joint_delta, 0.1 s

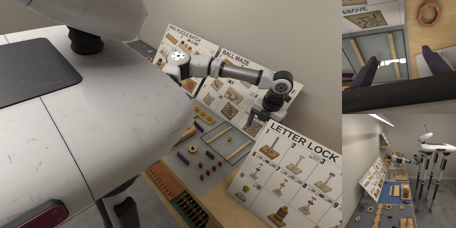R joints -36 102 86 100 78 92 111, 728 -134 112, -1 0 -100, 7 -100 0, 86. Torso joints 612. Base. Camera 60 -345 696, 50 56 -66, 77 -63 4

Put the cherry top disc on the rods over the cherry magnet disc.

R584497514411512500526500 B500500500
